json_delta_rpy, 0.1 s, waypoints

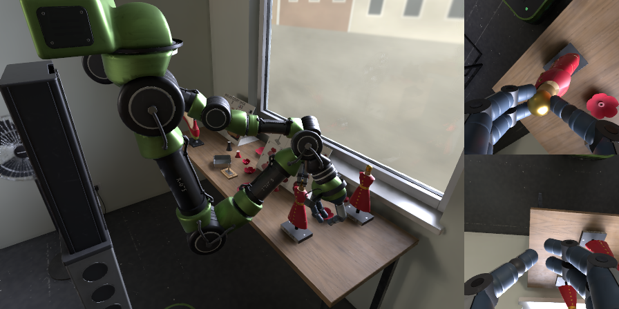R 478 -381 1187, 17 3 -98, -18 98 0, 7, tips 0 -13 145, 12 11 146, -12 11 147. L 670 -99 1073, -23 -19 -95, 72 63 -30, 14, tips 0 15 143, 12 -14 145, -12 -16 146. Base. Camera -54 -763 1737, 45 75 -49, 85 -52 -2

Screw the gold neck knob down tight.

{"right": {"position": {"x": -0.2, "y": 0.9, "z": 0.4}, "thumb": {"thumb_x": 0.0, "thumb_y": 0.1, "thumb_z": 0.0}, "index": {"index_x": 0.0, "index_y": 0.9, "index_z": 0.2}, "middle": {"middle_x": 0.0, "middle_y": 0.0, "middle_z": -0.3}}, "left": {"position": {"x": 1.0, "y": -0.9, "z": 2.4}, "rotation": {"roll": -0.3, "pitch": -0.2, "yaw": -19.9}, "grip": 0.00, "thumb": {"thumb_x": 0.0, "thumb_y": -24.0, "thumb_z": -11.0}, "index": {"index_x": 0.0, "index_y": 18.5, "index_z": -8.5}, "middle": {"middle_x": 0.0, "middle_y": 23.0, "middle_z": -10.0}}, "base": {"forward": -0.1, "left": -0.3, "turn_left": 0.0}}
